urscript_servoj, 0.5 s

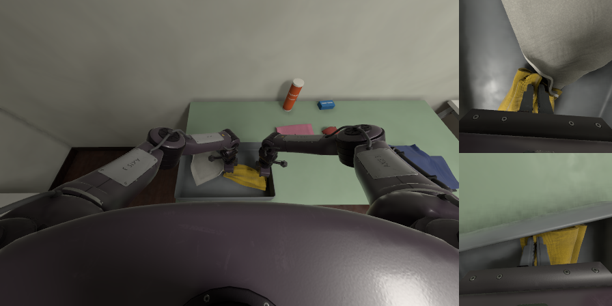R joints 61 24 -117 66 -49 -8 52, 422 -183 32, -8 -4 -100, -99 12 7, 4. L joints 59 -7 -119 39 -53 0 53, 444 3 33, -7 0 -100, 100 0 -7, 7. Torso joints 940. Base. Head 0 62. Camera 120 -1 852, 47 0 -88, 0 -100 0
servoj([1.0704, 0.4173, -2.0364, 1.1477, -0.8621, -0.1429, 0.9050]) # right
rq_move(246) # right
servoj([1.0216, -0.1141, -2.0737, 0.6865, -0.9315, 0.0020, 0.9280]) # left
rq_move(238) # left
set_torso([0.940])
set_base([0.000, 0.000, 0.0000])
set_head([0.0008, 1.0822])

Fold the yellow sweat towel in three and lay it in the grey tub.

servoj([1.0808, 0.4240, -2.0326, 1.1659, -0.8795, -0.1494, 0.9134]) # right
rq_move(241) # right
servoj([1.0345, -0.0982, -2.0645, 0.7224, -0.9414, -0.0108, 0.9389]) # left
rq_move(242) # left
set_base([0.000, 0.000, 0.0001])
